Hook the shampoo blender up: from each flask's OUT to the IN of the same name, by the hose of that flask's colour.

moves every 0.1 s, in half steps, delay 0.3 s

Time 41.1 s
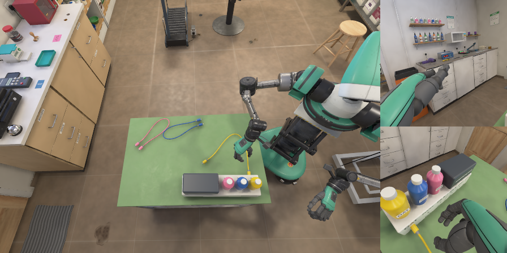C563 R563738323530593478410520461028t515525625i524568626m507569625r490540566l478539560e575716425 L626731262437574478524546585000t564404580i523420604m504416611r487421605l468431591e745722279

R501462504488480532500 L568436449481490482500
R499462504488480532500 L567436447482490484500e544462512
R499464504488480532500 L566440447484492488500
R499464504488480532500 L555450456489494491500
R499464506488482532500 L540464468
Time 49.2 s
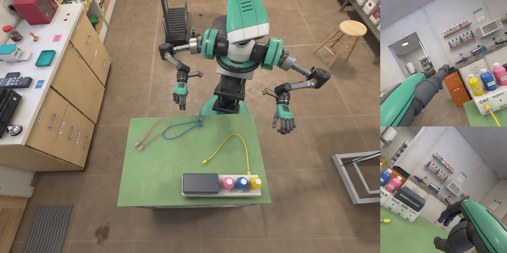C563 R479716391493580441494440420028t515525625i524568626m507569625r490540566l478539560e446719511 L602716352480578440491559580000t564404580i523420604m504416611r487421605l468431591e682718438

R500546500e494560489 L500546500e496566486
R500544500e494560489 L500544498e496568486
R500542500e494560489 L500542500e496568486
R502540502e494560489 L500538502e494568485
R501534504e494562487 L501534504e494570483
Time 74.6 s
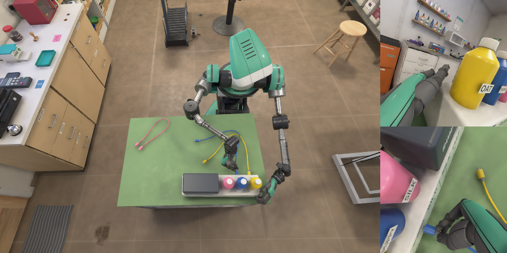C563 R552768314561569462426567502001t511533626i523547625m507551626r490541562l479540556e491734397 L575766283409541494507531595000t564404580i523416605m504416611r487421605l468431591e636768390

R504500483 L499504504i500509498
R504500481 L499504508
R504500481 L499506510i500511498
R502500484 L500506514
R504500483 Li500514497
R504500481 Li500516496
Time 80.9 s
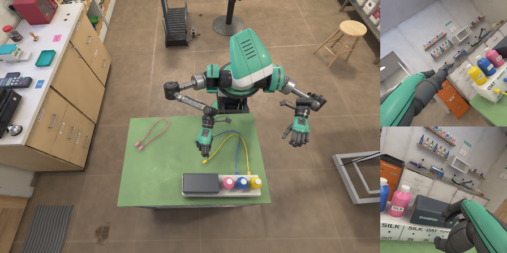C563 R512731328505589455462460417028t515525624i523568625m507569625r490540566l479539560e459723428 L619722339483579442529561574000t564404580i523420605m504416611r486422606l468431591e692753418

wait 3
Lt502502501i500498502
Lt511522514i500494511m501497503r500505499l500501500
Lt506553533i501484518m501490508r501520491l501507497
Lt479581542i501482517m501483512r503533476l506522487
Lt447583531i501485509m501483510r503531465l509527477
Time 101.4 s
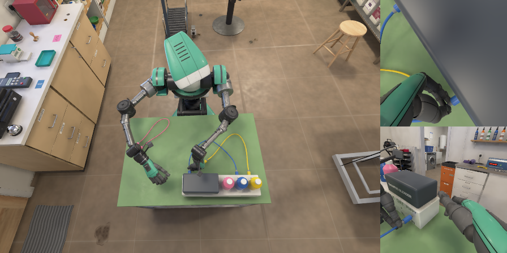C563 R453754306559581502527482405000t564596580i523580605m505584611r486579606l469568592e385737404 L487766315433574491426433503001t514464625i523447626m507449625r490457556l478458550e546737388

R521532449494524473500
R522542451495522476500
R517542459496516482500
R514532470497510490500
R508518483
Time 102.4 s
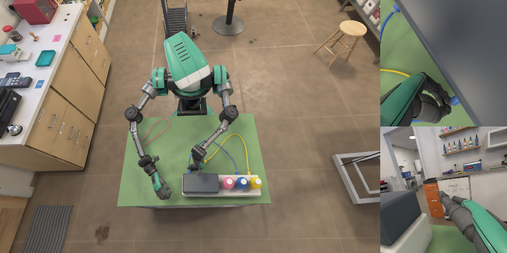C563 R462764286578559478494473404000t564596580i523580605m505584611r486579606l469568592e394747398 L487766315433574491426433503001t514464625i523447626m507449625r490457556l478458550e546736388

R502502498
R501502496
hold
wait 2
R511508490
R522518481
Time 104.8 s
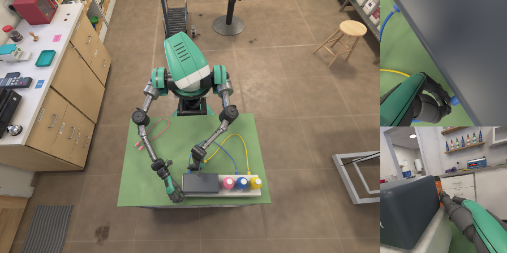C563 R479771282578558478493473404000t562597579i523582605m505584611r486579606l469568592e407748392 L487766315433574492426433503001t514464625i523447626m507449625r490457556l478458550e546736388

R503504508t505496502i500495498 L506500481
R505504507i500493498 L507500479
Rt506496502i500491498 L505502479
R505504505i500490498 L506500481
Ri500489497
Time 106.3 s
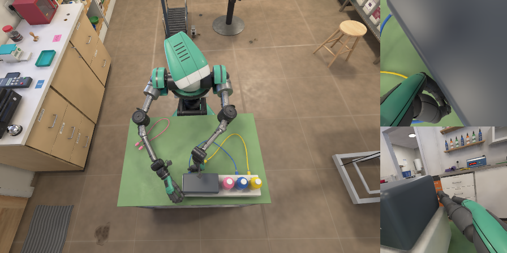C563 R479771282579558479493474404000t566595580i524578604m505584611r486579606l469568592e407749392 L488766314433574492425433503001t514464625i523447626m506450625r490457556l478458550e544736388

Ri499494498 L503498508
Rt503497501i498496498
Ri499497499
hold
Ri499498500 Lt504469487m498513493
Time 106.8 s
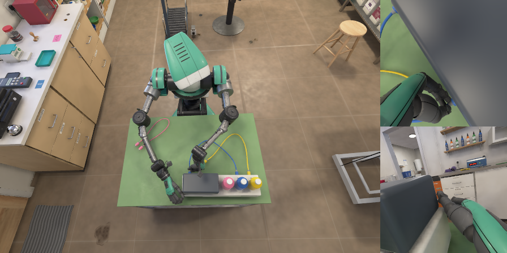C563 R479771281579558478493473404000t566594580i523576603m505584611r486579606l469568592e408749392 L488767314433574491426433502001t514464625i523448626m507449625r490457556l478458550e546737388

R502500498i499499500 L500500502t503478491i499508496m499506495r500501502l500501501
R499500490i499500500 L500500500t501496497i500495499m499493499r500501504l501501503
R486496484i500501500 Lt500509499i502483501m500484500r500504507l501502507
R469492480t503498501i501503501 L504496501t500512500i501484500m499484500r500502508l500501505
R448486489t497503500i501504501 L513484506t499512500i500488500l500501503
R438476502t495504499 L518470512t500506500i499497499m499495500l500500502
R436460521 L521454523t500501500m500499500
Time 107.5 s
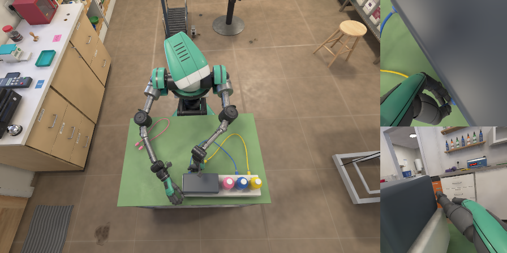C563 R478771279578558478494473404000t569592581i522576603m505584611r486579606l469568592e410751392 L488767314433574491426433502008t516466624i524442625m507443625r490458560l479460554e546737388

R447448539t497502499i500501501 L525444533500502498500r500500501l500500502
R459446552501496506500e424464532 L527450535497508494500
R467452555502490512500e439462528 L526466531494516489500t500499500
R477460552504484518500e459464522 L527482523492524483500l501500501
R485470550507478523500 L528494516489528479500e529486508
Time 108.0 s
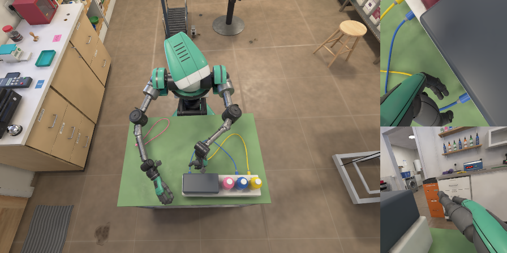C563 R464764281578559478493472404000t565595580i523580604m505584611r486579606l469568592e400749395 L492759318434574491425434503029t515476624i524431625m506431625r490460566l478460558e552734389

R487476552508476527500 L528498514487528478500e532480510
R489480554506474527500 L528498516487528478500e534476512
R487490554506476527500 L526498517489528477500e530482512
R489496554505476526500 L526498515489528477500
R489500550505476526500 L526498515489528477500
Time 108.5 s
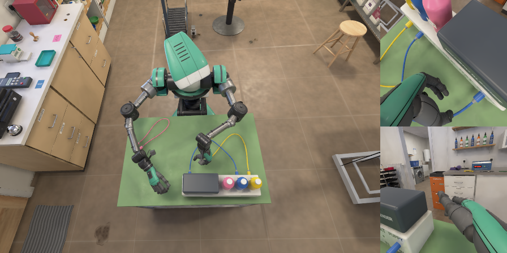C563 R457755295569571491511477403000t565595580i523580605m505584611r486579606l469568592e389739401 L500754324444583496419446523028t515475624i524431625m507431625r490460566l479461559e560731391

R489508550507476525500 L526498517489530477500
R490516548507478525500 L526496517487530478500
R490524546505480524500 L526498517487528478500
R491526540504486518500 L526502515489528479500
R492520531503490510500 L524504515489528479500
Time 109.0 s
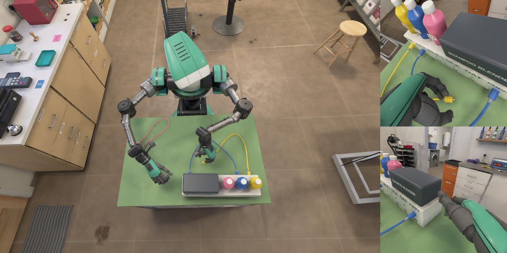C563 R454755309551586507535487407000t565595580i523580605m505584611r486579606l469568592e386735403 L507754328462592499419467548028t515475624i524431625m507431625r490460566l479461559e567728394

R496512519 L524510515487528478500
R499504506500498502500 L522516515487528478500
L522520515489528479500e535502520
L522522515489526479500e533500520
L522518515492518485500
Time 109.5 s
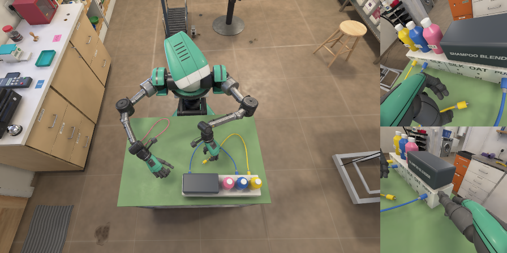C563 R451761318539591515547495412000t565595580i523580605m505584611r486579606l469568592e383735406 L515756332480598496430489570028t515475624i524431625m507431625r490460566l479461559e576728398

L520514513495512491500
L513510508
hold
hold
hold
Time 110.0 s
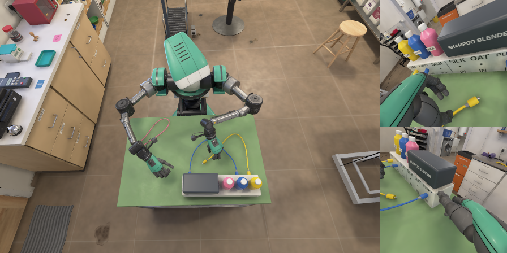C563 R451761318538591515547495412000t565595580i523580605m505584611r486579606l469568592e383735406 L521761335494599490444505582028t515475624i524431625m507431625r490460566l479461559e584729402

L493510495
R500498502 L485526492500498500500
L476544487
L472554484500498500500
L476552485
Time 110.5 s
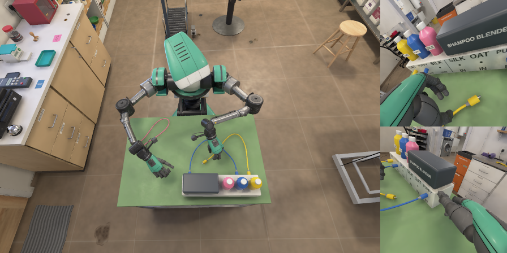C563 R451761318538591515547495412000t565595580i523580605m505584611r486579606l469568592e383735406 L521762335494599490444505583028t515475624i524431625m507431625r490460566l479461559e584729402

L483542492
L494528497e496508497
L498518500e498500498
L500510500
hold
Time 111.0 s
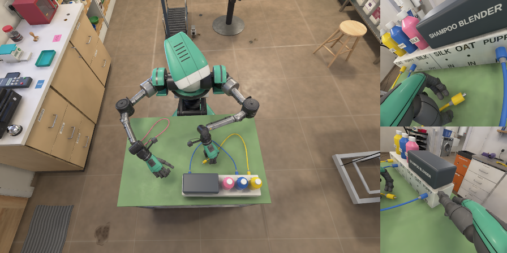C563 R451761318538591515547495412000t565595580i523580605m505584611r486579606l469568592e383735406 L515775332494599490443505582028t515475624i524431625m507431625r490460566l479461559e579734399

hold
L502508500t501498500i500503500m500503500
L502506500t501496500i500505500m500505500
L502504500
Li500505500m500505500
Lt500495500i500505500m500505500
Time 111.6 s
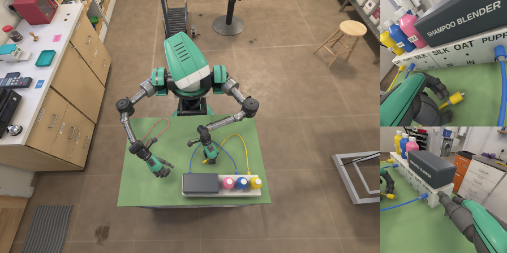C563 R451761319538591515547495412000t565595580i523580605m505584611r486579606l469568592e383736406 L515775332494599490443505582027t514474624i524432625m507432625r490460566l479461559e579734398

Li500505500m500505500
Lt500495500i500505500m500505500
Lt500495500i500505500m500505500
Lt500495500i500505500m500505500
Lt500494500i500506500m500505500
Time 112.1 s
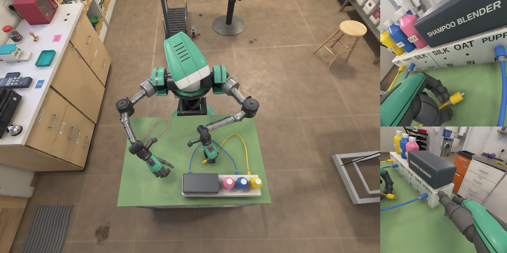C563 R451761319538591515547495412000t565595580i523580605m505584611r486579606l469568592e383736406 L515775332494599490443505582016t515471624i524440625m507440625r490460566l479461559e579734398

Lt500494500i500506500m500505500
Lt500493499i500506499m500505500
Lt500497499i499501499m500506500
Lt500498499m500506499
L498502502t501490497i498505498m499503498
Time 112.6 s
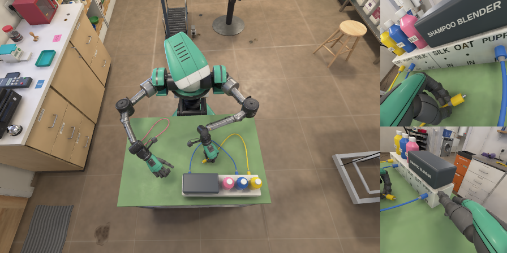C563 R451761319538591515547495412000t565595580i523580605m505584611r486579606l469568592e383735406 L515775332494599490443505582005t515467625i524446626m507446626r490460566l479461559e579734398

L498494502t502479493i498511496m499507495r500500497l500500498
L498476502t503470488i496515494m498511493
L500458502t503472489i496514495m498511494r500500497l501500497
L500456502t502480494i497509497m499507497r500500497
L500466500t502484495i500508497m500505497r500500497l501500498
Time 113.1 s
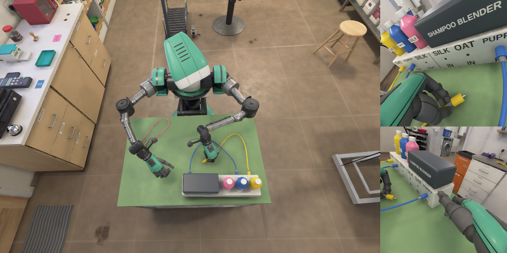C563 R451761319538591515547495412000t565595580i523580605m505584611r486579606l469568592e383736406 L515775332495599490443505582003t515466625i524448626m507449625r490460566l479461559e579734398

L500480500r500500497l500500498
L500492500t502483495i499508497m500506497r500500497l500500498
Ll500500498
Lr500499497l500499498
Ll500499498
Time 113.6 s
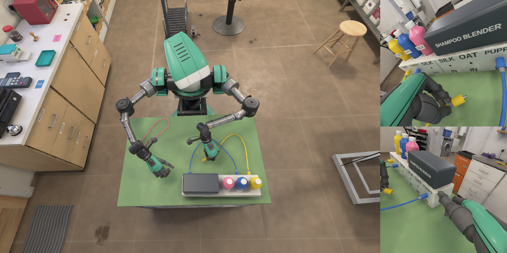C563 R451761319538591515547495412000t565595580i523580605m505584611r486579606l469568592e383735406 L515766332494599490443505582002t514465625i524449626m506449625r490460561l479460555e578731398

L500494500501496506500l500499498
L498488498500490512500r499499498
L497480496499484520500l500499499
L496474497499480524500r499499499
L496472497500476528500r500498499e504496503
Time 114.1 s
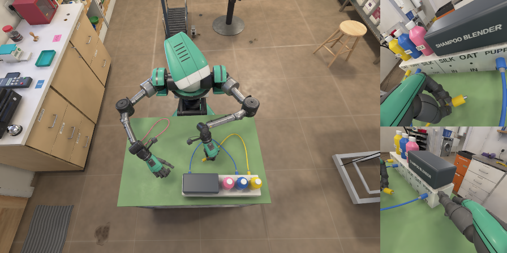C563 R451761319538591515547495412000t565595580i523580605m505584611r486579606l469568592e383735406 L515766332493599490442504582002t515465625i525449626m507448626r490459558l479459552e578731398

L496470497500476528500e504496503
L496470497500476530500e504498503
L496472497500478530500
L493476495500478528500
L489484493500476528500
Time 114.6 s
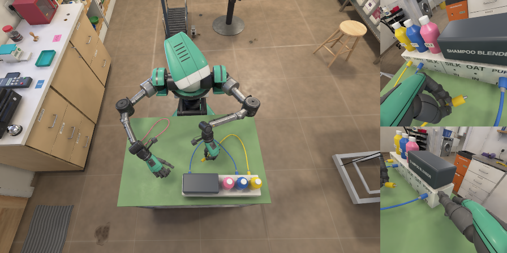C563 R451761319538591515547495412000t565595580i523580605m505584611r486579606l469568592e383735406 L513760331474596486429491570002t515465625i525449626m507448626r490457556l478458551e579731399

L483490492500476528500
L481498490500478528500
L481506490500478528500
L485514492500478528500
L487522496498478529500
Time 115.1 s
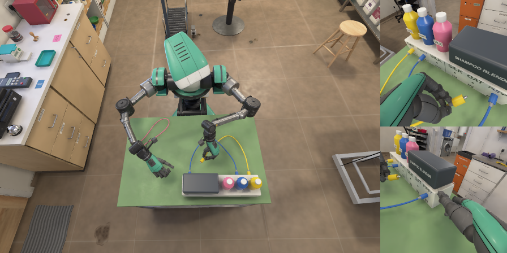C563 R451761319538591515547495412000t565595580i523580605m505584611r486579606l469568592e383735406 L510754329454586479422471555002t515466625i525449626m507448626r490457556l478458551e579732399

L492528497498478529500
L492530499500478528500e515524510
L494532497499478526500e513522508
L492530499501484520500
L492528499500490512500
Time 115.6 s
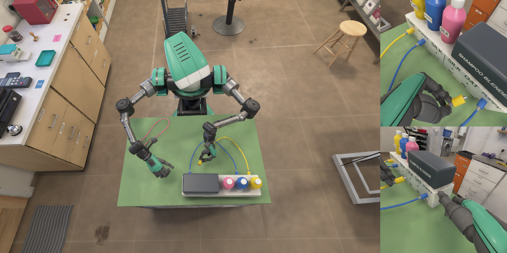C563 R451761319538591515547495412000t565595580i523580605m505584611r486579606l469568592e383735406 L505758326439572467422452540002t515466625i525449626m507448626r490457556l478458551e581738399

L494512499499496506500
L498504500
hold
L500500500
hold
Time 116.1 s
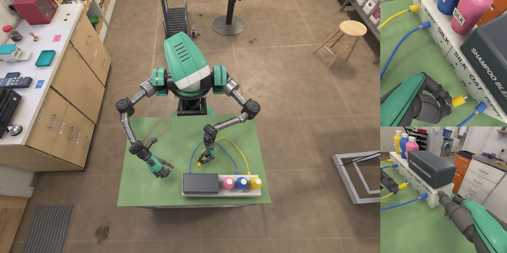C563 R451761318538591515547495412000t565595580i523580605m505584611r486579606l469568592e383735406 L503764325433562460426440531002t515466625i525449626m507448626r490457556l478458551e582743401

hold
hold
L500498498506498499500
L501500494512498500500
L503500490520496501500
L503502490526496501500
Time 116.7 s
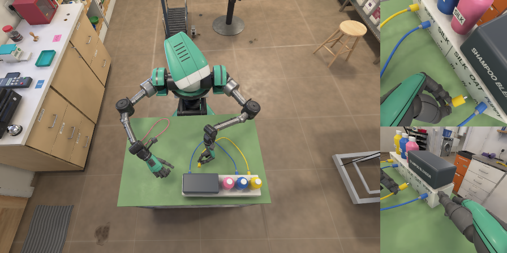C563 R451761319538591515547495412000t565595580i523580605m505584611r486579606l469568592e383735406 L503765325433562460426440531002t515466625i525449626m507448626r490457556l478458551e583743401

L502502488528496500500
L500502488530496500500
L502502488530496500500
L502502488528496500500
L502504486526496501500
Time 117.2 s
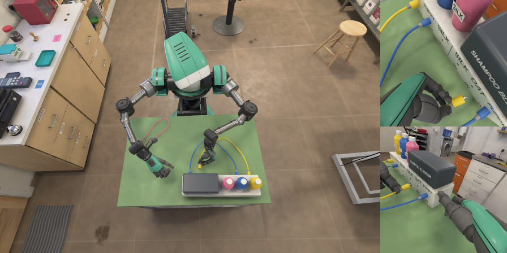C563 R451761319538591515547495412000t565595580i523580605m505584611r486579606l469568592e383735406 L504765323433568469426435518002t515466625i525449626m507448626r490457556l478458551e577742397

L502504484522496501500i497508497
L500504486514498500500
L500502488506498499500
hold
hold
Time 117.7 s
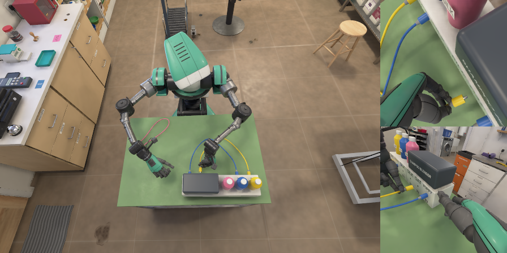C563 R451761319538591515547495412000t565595580i523580605m505584611r486579606l469568592e383735406 L504766320434573485426433499002t515466625i525449626m507448626r490457556l478458551e566739392

L500500500500500500500
hold
hold
L500496500
L500496498498502500500
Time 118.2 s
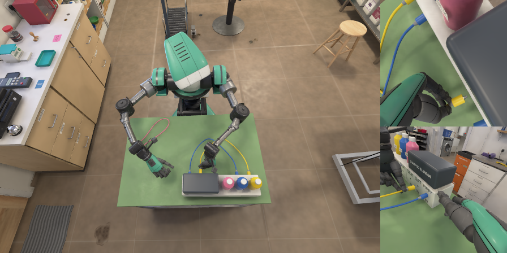C563 R451761319538591515547495412000t565595580i523580605m505584611r486579606l469568592e383735406 L504767318434574486426433496002t515466625i524449626m507448626r490457556l478458551e563738391

L499496496
L499498494
L499498492
L499498492
L501500490
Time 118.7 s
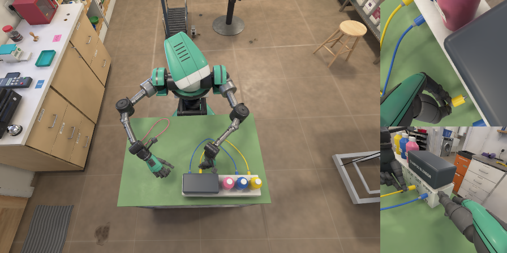C563 R451761319538591515547495412000t565595580i523580605m505584611r486579606l469568592e383735406 L504767318434574487426433497002t515466625i524449626m507448626r490457556l478458551e563738391

L502500488
Lt502481494i497509497m499508496
Lt502479492i497511496m499509495
Lt503476491i497512495m499510495
Lt503473489i497513494m499511494
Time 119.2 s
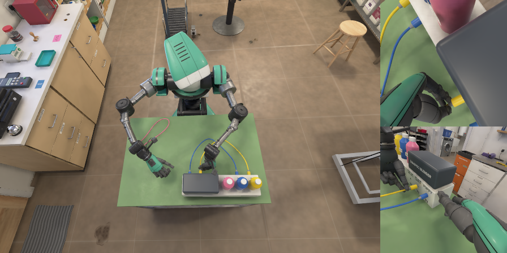C563 R451761319538591515547495412000t565595580i523580605m505584611r486579606l469568592e383735406 L504766316434574487426433497002t514466625i524449626m506449626r490457556l478458551e560738391

R500500498 Lt504469487i496514494m499513493
R503494490499504494500 Lt504468487
R505486477498510488500
R507478465496516482500e507496493 Lt504474490i494509496m502510495
R510472454495520476500 Lt504479493i495506497m504507496r500500501l500500501
